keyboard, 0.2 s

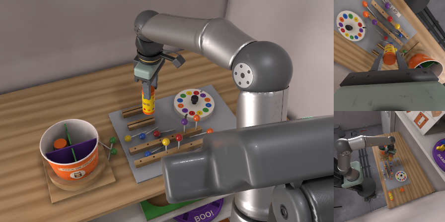R -28 694 718, 0 100 0, -37 0 -93, 38. Camera 944, 2 74 67, 100 -3 0

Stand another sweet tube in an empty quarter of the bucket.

> a43 r4 s30 x5
